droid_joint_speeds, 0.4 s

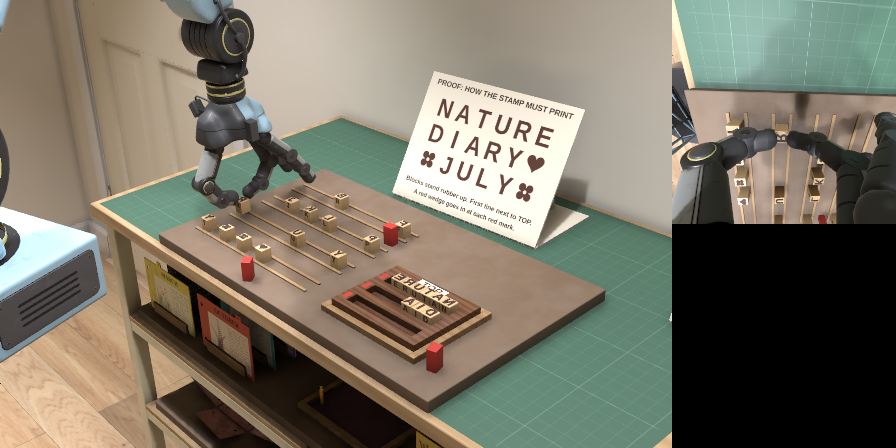R joints -14 33 -12 123 14 23 8, 607 29 51, 4 -2 -100, 95 -30 5, 11, tips 0 -21 158, 30 118 162, 0 13 160, -30 116 164. Torso joints 540. Camera -443 -854 695, 74 49 -46, 53 -84 -5

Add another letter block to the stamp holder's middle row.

[0.33, -0.17, 0.00, 0.15, -0.06, 0.01, -0.29, 1.00, 0.000, 0.000, 0.000, 0.000, -0.006, 0.006, 0.000, 0.000, 0.000, 0.000, -0.004, 0.003, 0.000]
